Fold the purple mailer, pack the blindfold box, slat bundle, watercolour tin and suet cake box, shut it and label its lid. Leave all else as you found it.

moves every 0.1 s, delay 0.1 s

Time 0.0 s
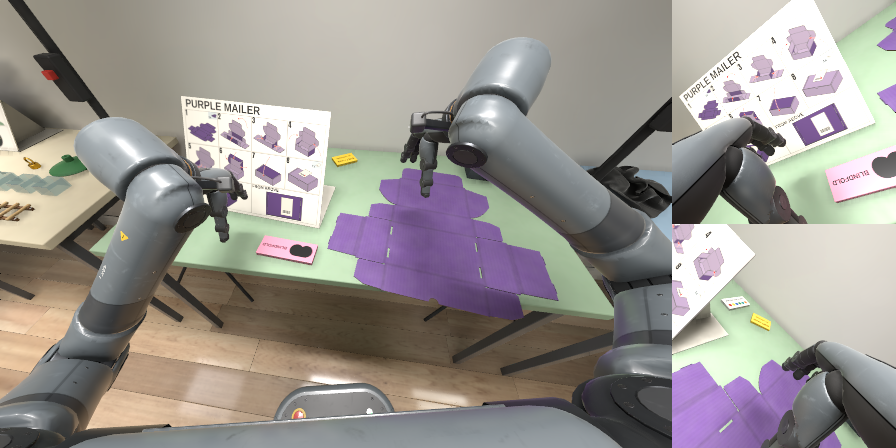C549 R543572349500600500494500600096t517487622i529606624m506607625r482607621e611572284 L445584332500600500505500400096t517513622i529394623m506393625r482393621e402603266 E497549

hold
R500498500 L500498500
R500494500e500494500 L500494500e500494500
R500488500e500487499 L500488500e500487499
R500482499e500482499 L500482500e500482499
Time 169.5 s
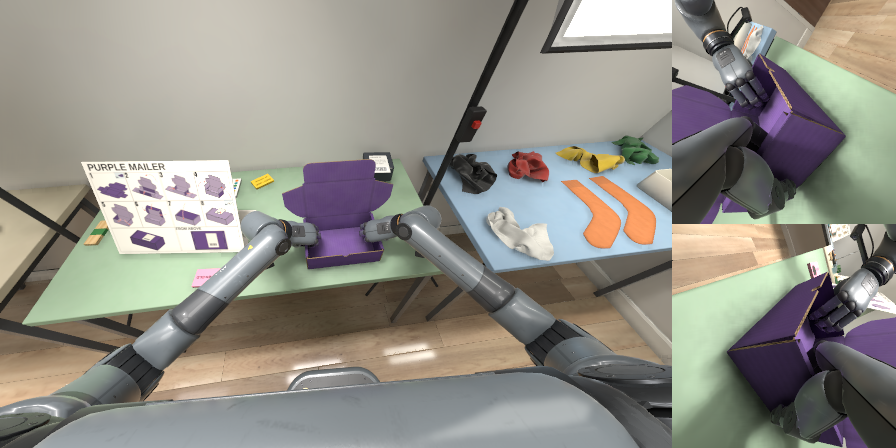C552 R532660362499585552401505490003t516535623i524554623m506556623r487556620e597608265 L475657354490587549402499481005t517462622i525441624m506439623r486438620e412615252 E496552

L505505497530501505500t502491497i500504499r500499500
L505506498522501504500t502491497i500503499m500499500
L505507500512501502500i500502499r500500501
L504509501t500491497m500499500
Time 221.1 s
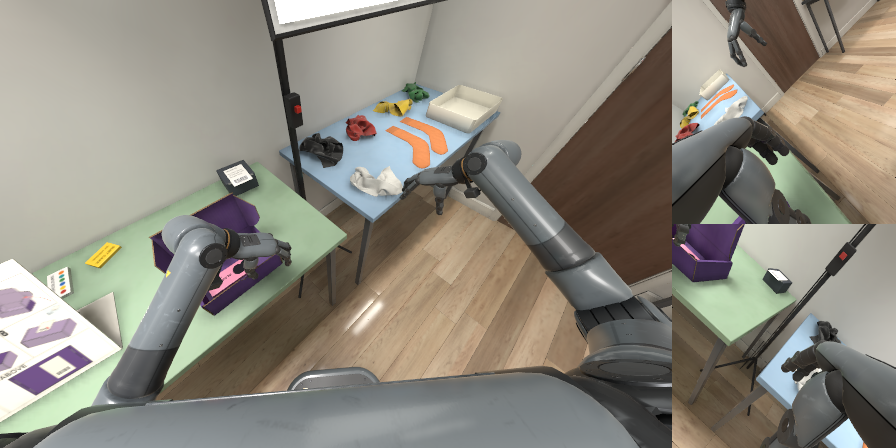C552 R564623367500600501421499562096t517490623i529604624m506604625r482603621e609592269 L457634319500600500415500448070t517497624i527410625m506410625r487460566e412617230 E496552

L500500500 B500500414
B500500414
B500500414
B500500415
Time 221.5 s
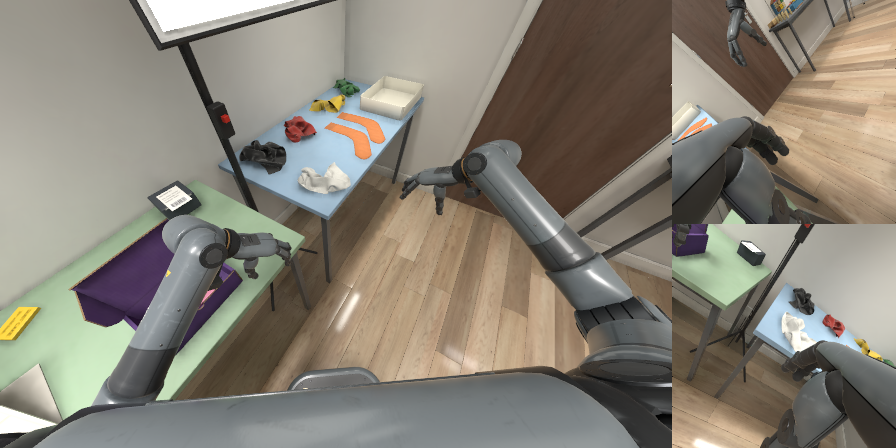C552 R564623367500600501421499562096t517490623i529604624m506604625r482603621e609592270 L457634319500600500415500448070t517497624i527410625m506410625r487460566e411617230 E496552

B500500418
B500500421
R500499500 B500500423
B500500426
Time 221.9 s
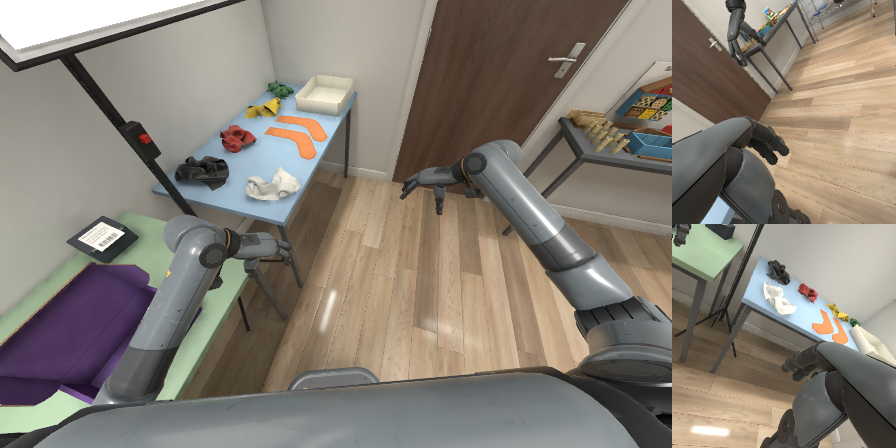C552 R564623367500600501421499562096t517490623i529604624m506604625r482603621e609592270 L457634320500600500415500448070t517497624i527410625m506410625r487460566e411617230 E496552

B500500430
B500500435
B500500440
R499500500 B500500445
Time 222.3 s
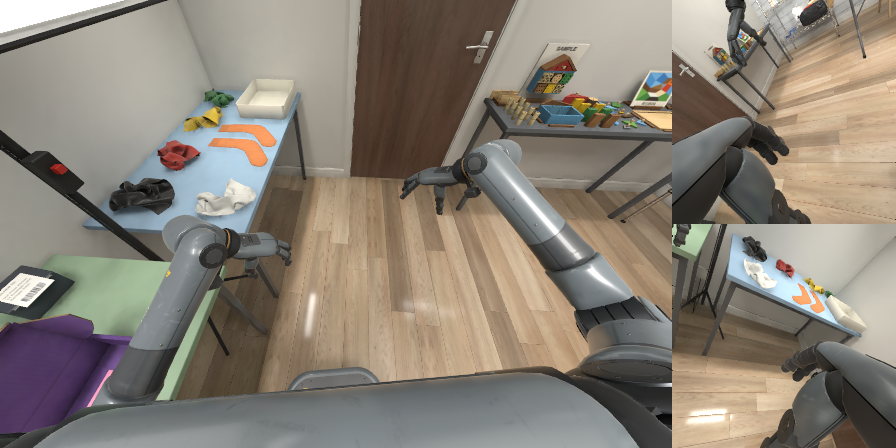C552 R564623367500600501421499562096t517490623i529604624m506604625r482603621e610592267 L457634320500600500415500448070t517497624i527410625m506410625r487460566e412617232 E496552

B500500450
B500500456
B500500462
R499500500 B500500468
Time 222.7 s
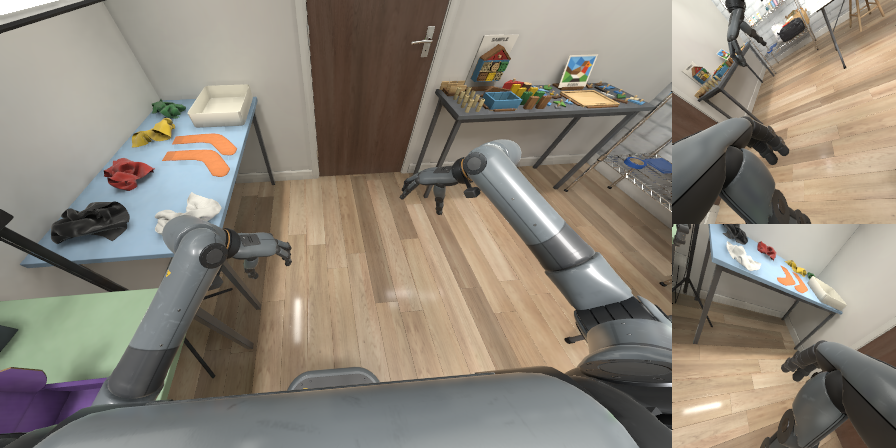C552 R564623367500600501421499562096t517490623i529604624m506604625r482603621e609592270 L457634320500600500415500448070t517497624i527410625m506410625r487460566e411617230 E496552

L499500500 B500500474
B500500481
R499499500 B500500487
L499500499
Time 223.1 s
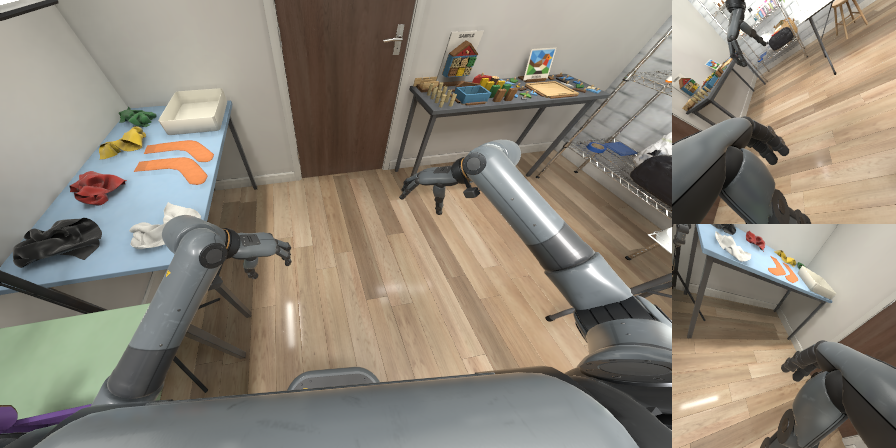C552 R564623367500600501421499562096t517490623i529604624m506604625r482603621e609592270 L457634320500600500415500448070t517497624i527410625m506410625r487460566e411617230 E496552

R499500500 B496500499
B488500501
B477500500
L500498497 B467500500
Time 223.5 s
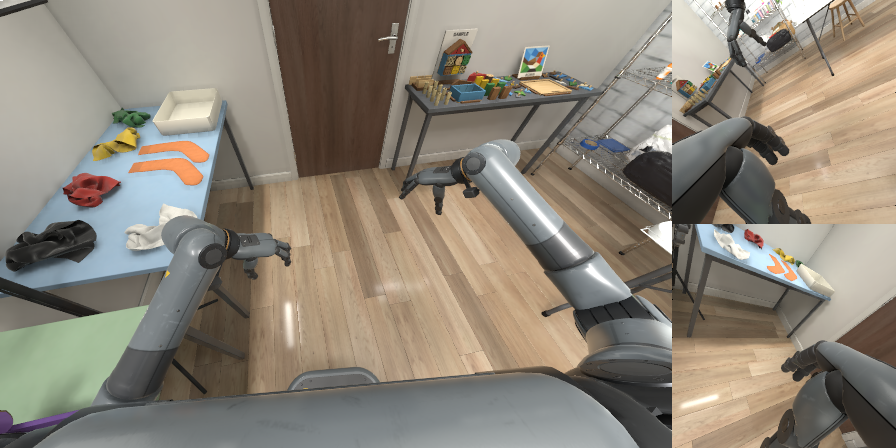C552 R564623366500600500421500562096t517490623i529604624m506604625r482603621e609592269 L456635319500600499415500448070t517497624i527410625m506410625r487460566e412617228 E496552

B457500500
R500498498 B449500500
L500499499 B442500500
B438500500
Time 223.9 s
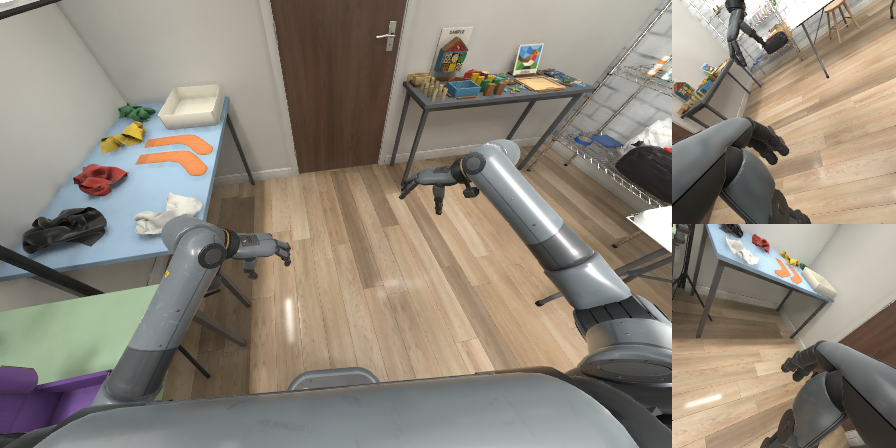C552 R564623367500600501421499562096t517490623i529604624m506604625r482603621e609592266 L456634319500600500415500448070t517497624i527410625m506410625r487460566e412617226 E496552

B434500499
B433500499
B433500499
B435500500
